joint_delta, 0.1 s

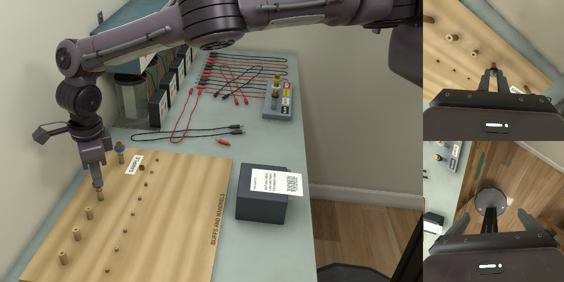R joints 157 23 -123 137 -43 40 -157, 300 -67 323, 0 0 -100, 0 -100 0, 110. L joints 75 90 -107 53 -63 19 149, 256 737 74, 0 0 -100, 100 4 0, 16. Torso joints 831. Base. Camera -436 731 635, 76 -30 -58, -36 -93 1

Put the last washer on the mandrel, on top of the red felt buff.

R500499500499500500500500 L500499500499500501500511 B500500500
